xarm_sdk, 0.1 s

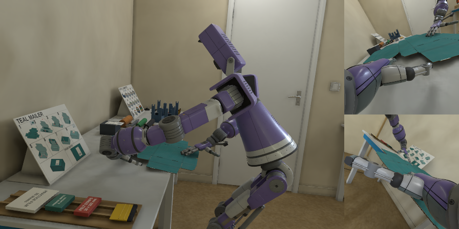R 279 -84 729, 22 26 -94, 61 71 34, 96, tips 123 4 33, 27 144 96, 4 155 99, -18 147 95. L 521 327 769, -13 -24 -96, -34 92 -19, 96, tips 101 -31 84, 27 -143 97, 5 -154 102, -17 -145 97. Base. Camera -157 1511 1314, 35 -92 -19, -93 -37 6
right.set_servo_cartesian([278.9, -84.4, 729.4, 160.2, -0.2, 139.3])
right.set_gripper_position(850)
right.move_thumb(122.7, 3.7, 33.3)
right.move_index(26.6, 143.9, 96.3)
right.move_middle(4.3, 155.5, 98.8)
right.move_ring(-17.6, 147.0, 95.0)
left.set_servo_cartesian([520.5, 326.7, 768.8, -168.9, -11.5, -161.9])
left.set_gripper_position(850)
left.move_thumb(101.4, -30.9, 84.3)
left.move_index(26.6, -143.4, 97.2)
left.move_middle(4.6, -153.6, 102.1)
left.move_ring(-17.5, -145.3, 97.5)
base.move(0.0, 0.0, 0.0)

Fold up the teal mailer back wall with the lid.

right.set_servo_cartesian([279.2, -84.5, 724.9, 161.2, -0.3, 139.2])
right.move_thumb(122.4, 0.2, 31.4)
right.move_index(26.6, 142.3, 97.9)
right.move_middle(3.6, 150.2, 106.1)
right.move_ring(-18.6, 146.0, 95.0)
left.set_servo_cartesian([520.9, 327.6, 768.8, -168.9, -11.4, -161.9])
left.move_thumb(109.4, -37.9, 69.3)
left.move_index(26.6, -143.5, 97.0)
left.move_middle(4.6, -153.5, 102.2)
left.move_ring(-17.4, -145.3, 97.5)
base.move(0.0, -0.1, 0.0)
